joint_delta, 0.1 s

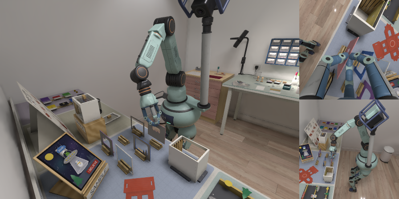R joints -21 12 115 35 43 -13, 376 261 137, -3 46 -89, 99 13 4, 0, tips 0 -10 146, 6 4 145, -6 4 146. Torso joints 277. Base. Camera 758 742 534, -54 -74 -40, -80 60 -3

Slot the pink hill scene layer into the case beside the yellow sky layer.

R484477468478544554500t500510495i489493492m512492492 B500500500
